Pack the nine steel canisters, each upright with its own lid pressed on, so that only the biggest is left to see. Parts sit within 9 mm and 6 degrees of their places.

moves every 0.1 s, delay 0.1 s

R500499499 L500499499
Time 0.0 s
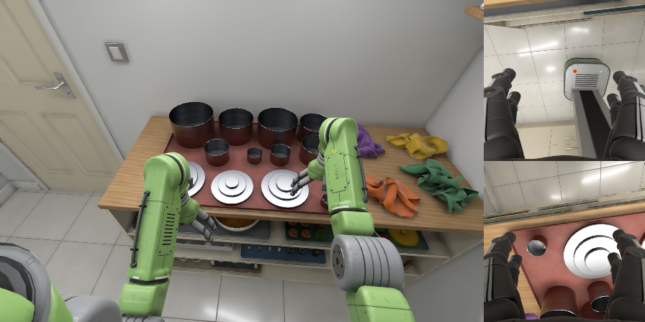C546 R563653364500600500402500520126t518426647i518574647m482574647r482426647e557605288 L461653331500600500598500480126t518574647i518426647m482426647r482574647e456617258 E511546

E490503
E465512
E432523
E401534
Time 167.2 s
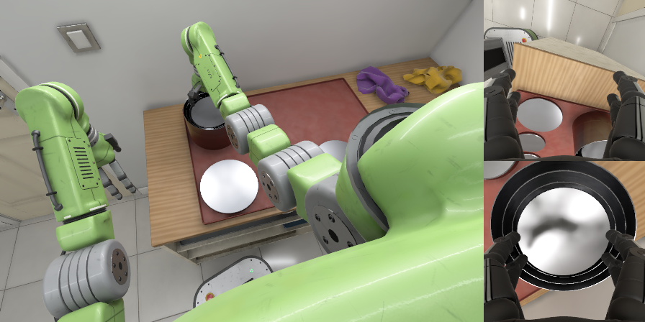C560 R472656400500600501408500540114t519433647i518563647m482563647r482436647e507604331 L415639323500600500451500587126t518574647i518426647m482426647r482574647e440603255 E470560

Rt500501500i500497500m500497500r500503500
Rt500504501i500491502m500491502r500509502
Rt500501500i500499500m500499500r500501500
Ri500503500m500503500r500497500
Ri500505499m500505499r500495499
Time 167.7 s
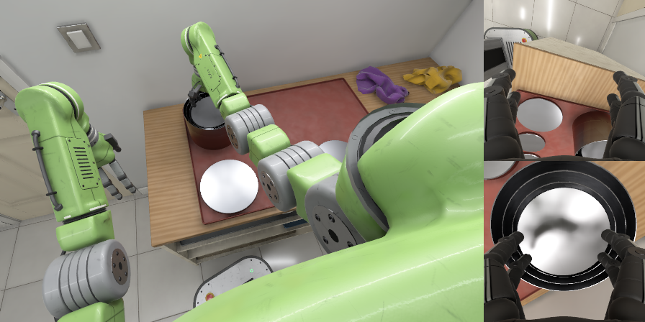C560 R472656400500600501408500540104t519438647i518558648m482558648r482442648e507604331 L415639323500600500451500587126t518574647i518426647m482426647r482574647e440603255 E470560

hold
hold
hold
R499501498499500500500
R497503497
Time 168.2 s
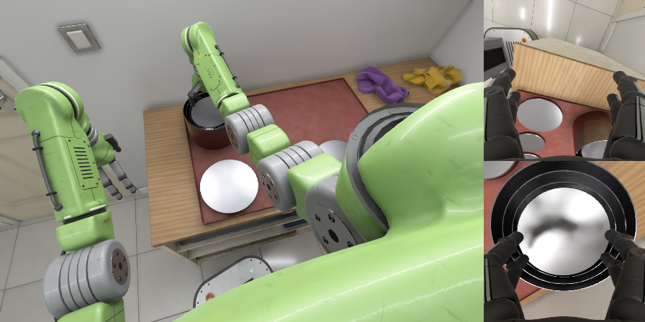C560 R472656400500600501408500540110t519437647i518563647m482563647r482437647e507604331 L415639323500600500451500587126t518574647i518426647m482426647r482574647e440603255 E470560

R498505497
R499506498
R500506498
R501504498500500501500
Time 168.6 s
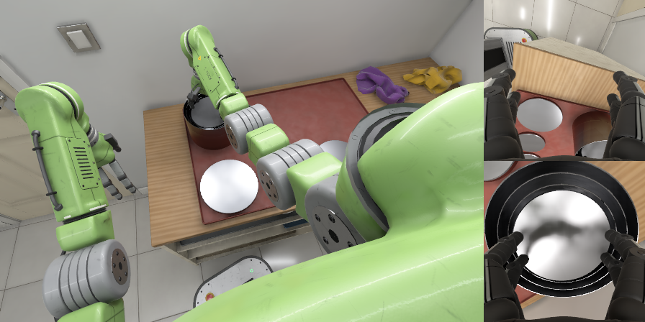C560 R471658400500600500408501540110t519437647i518563647m482563647r482437647e506604331 L415639323500600500451500587126t518574647i518426647m482426647r482574647e440603255 E470560

R503502499
R505502500
R505501501
R505500501
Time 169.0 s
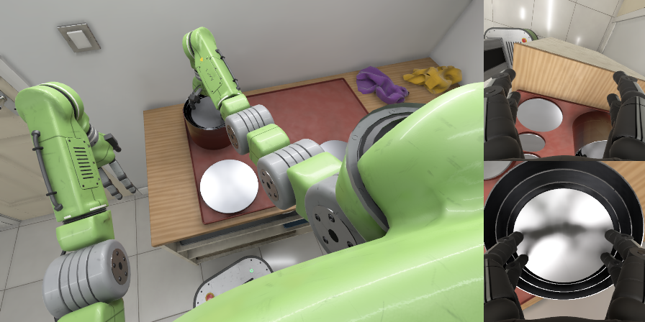C560 R472659400500600499408500540110t519437647i518563647m482563647r482437647e507604332 L415639323500600500451500587126t518574647i518426647m482426647r482574647e440603255 E470560

R504500500
R503501499
hold
hold
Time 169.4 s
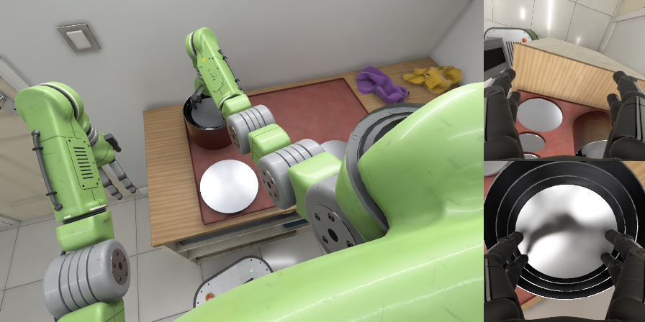C560 R474660401500600499408500540110t519437647i518563647m482563647r482437647e508604332 L415639323500600500451500587126t518574647i518426647m482426647r482574647e440603255 E470560

R500496498
R500493498
R498492497
R497492497
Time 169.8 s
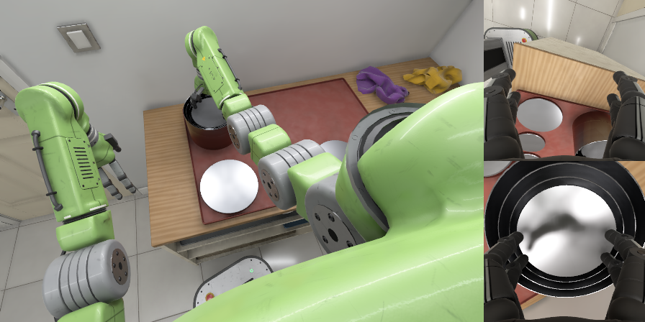C560 R473658401500600500408500540110t519437647i518563647m482563647r482437647e508604332 L415639323500600500451500587126t518574647i518426647m482426647r482574647e440603255 E470560

R497495497
R499497498
hold
hold
hold
